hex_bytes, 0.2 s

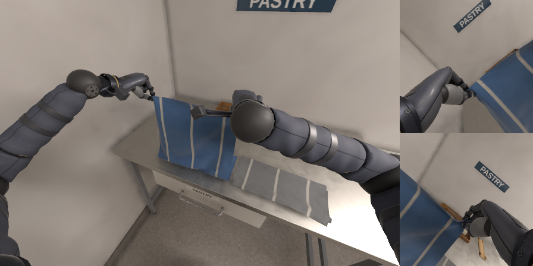R 114 270 408, 11 85 51, 18 -52 83, 0, tips 18 50 121, 21 64 124, 5 50 126, -12 54 121, -27 56 109. L -182 273 538, 27 86 44, -45 52 -73, 0, tips 16 -43 124, 17 -51 126, 6 -45 63, -10 -43 56, -22 -42 51. Base. Head 11 40. Camera 1451, 0 64 77, 100 0 0

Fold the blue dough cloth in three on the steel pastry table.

7E382B9058247E7816FFF8008008008008008008008008008008008008008008007EB7C78FD800800800FFB800800800800800800800800800800800800800800800800800800800800
